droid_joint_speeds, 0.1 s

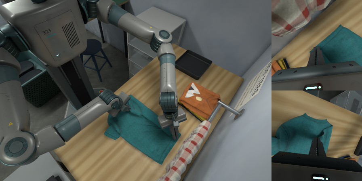R joints 74 25 -96 111 -107 59 -93, 505 48 821, 0 42 -91, 0 91 42, 3. L joints 76 20 -90 71 60 -64 -154, 809 98 816, 41 -6 -91, -49 -86 -17, 4. Torso joints 705. Base. Camera 822 -233 1608, -38 43 -82, 75 67 0

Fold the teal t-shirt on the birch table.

[0.00, 0.00, -0.01, -0.01, 0.00, -0.01, -0.01, 1.00, -0.01, -0.01, 0.00, 0.00, -0.01, 0.00, 0.01, 0.95, 0.000, 0.000, 0.000, 0.00]
